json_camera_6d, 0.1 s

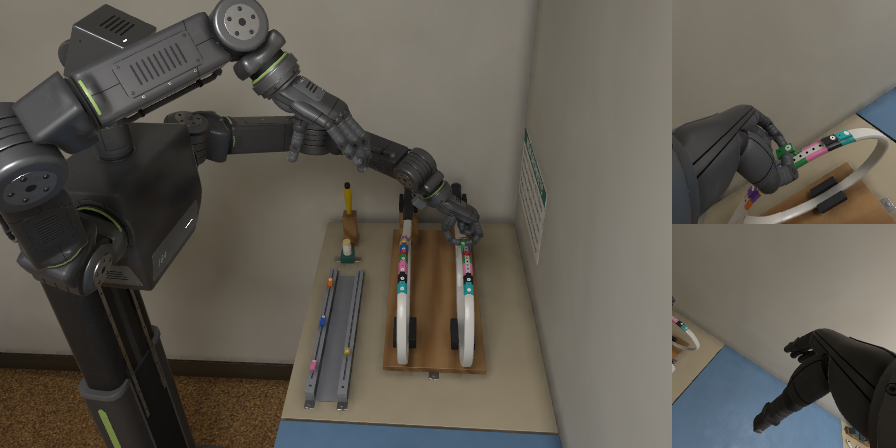R -11 -90 807, 8 83 56, 97 6 -22, 81, tips 13 -10 103, 18 89 104, 3 90 105, -11 90 102, -24 88 86. L 277 47 1297, 10 91 40, -98 3 18, 2, tips 15 -28 90, 15 -47 91, 5 -37 53, -9 -36 47, -18 -35 43. Base. Camera 1097, -8 -83 -56
{"right": {"position": [-0.011, -0.090, 0.807], "rotation": [0.221, -0.559, 0.799, 0.972, 0.062, -0.225], "gripper": 0.081, "thumb": [0.013, -0.010, 0.103], "index": [0.018, 0.089, 0.104], "middle": [0.003, 0.090, 0.105], "ring": [-0.011, 0.090, 0.102], "little": [-0.024, 0.088, 0.086]}, "left": {"position": [0.277, 0.047, 1.297], "rotation": [-0.148, 0.406, -0.902, -0.984, 0.032, 0.176], "gripper": 0.002, "thumb": [0.015, -0.028, 0.090], "index": [0.015, -0.047, 0.091], "middle": [0.005, -0.037, 0.053], "ring": [-0.009, -0.036, 0.047], "little": [-0.018, -0.035, 0.043]}, "base": [0.000, 0.000, 0.000]}

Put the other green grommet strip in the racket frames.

{"right": {"position": [-0.011, -0.091, 0.807], "rotation": [0.220, -0.560, 0.799, 0.973, 0.063, -0.224], "gripper": 0.081, "thumb": [0.013, -0.010, 0.103], "index": [0.018, 0.089, 0.104], "middle": [0.003, 0.090, 0.105], "ring": [-0.011, 0.090, 0.102], "little": [-0.024, 0.088, 0.086]}, "left": {"position": [0.290, 0.059, 1.304], "rotation": [-0.144, 0.411, -0.900, -0.983, 0.044, 0.178], "gripper": 0.001, "thumb": [0.015, -0.033, 0.088], "index": [0.016, -0.042, 0.089], "middle": [0.005, -0.037, 0.053], "ring": [-0.009, -0.036, 0.047], "little": [-0.018, -0.034, 0.044]}, "base": [0.000, 0.000, 0.000]}
